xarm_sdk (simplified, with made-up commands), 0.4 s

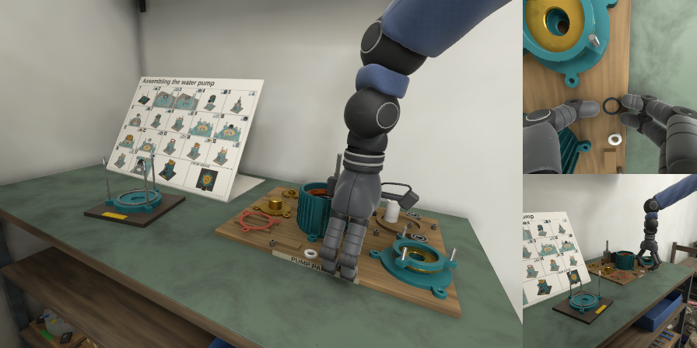R 567 -569 14, 0 0 -100, -94 33 0, 31, tips 0 -27 159, 15 26 160, -15 26 160. Base. Camera 141 -498 303, 93 20 -30, 22 -97 4
arm.set_servo_cartesian([566.6, -569.5, 14.3, 179.8, 0.0, -109.5])
arm.set_gripper_position(171)
arm.move_thumb(0.0, -26.9, 158.8)
arm.move_index(15.2, 26.3, 160.1)
arm.move_middle(-15.2, 26.2, 160.1)
base.move(0.0, 0.0, 0.0)

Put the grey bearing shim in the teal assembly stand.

arm.set_servo_cartesian([565.8, -569.4, 13.3, 179.8, -0.1, -109.5])
arm.set_gripper_position(106)
arm.move_thumb(0.0, -22.3, 158.5)
arm.move_index(15.2, 18.4, 159.9)
arm.move_middle(-15.2, 18.3, 159.9)
